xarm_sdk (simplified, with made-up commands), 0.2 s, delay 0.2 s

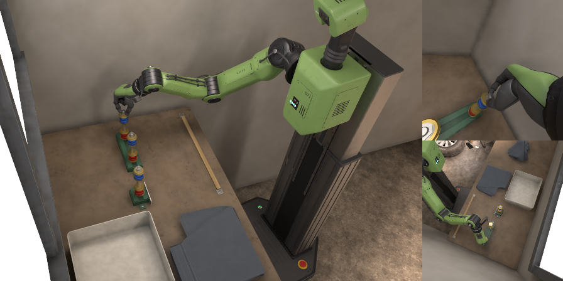R 558 -433 977, 6 0 -100, 50 -87 3, 3, tips 15 33 125, 19 60 126, 7 43 73, -10 40 65. Base. Camera 971 685 2109, -41 -55 -73, -86 50 11
arm.set_servo_cartesian([558.0, -432.6, 976.7, 178.3, -2.8, 29.8])
arm.set_gripper_position(31)
arm.move_thumb(14.9, 33.4, 124.6)
arm.move_index(19.3, 60.4, 125.8)
arm.move_middle(6.6, 43.3, 73.4)
arm.move_ring(-10.2, 40.3, 65.4)
base.move(0.0, 0.0, 0.0)

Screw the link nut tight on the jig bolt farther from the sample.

arm.set_servo_cartesian([558.2, -432.3, 976.0, 178.2, -2.7, 29.7])
arm.set_gripper_position(0)
arm.move_thumb(21.4, 71.9, 103.6)
arm.move_index(23.3, 22.4, 103.8)
arm.move_middle(6.6, 43.3, 69.0)
arm.move_ring(-10.2, 40.3, 60.7)
base.move(0.0, 0.0, 0.1)
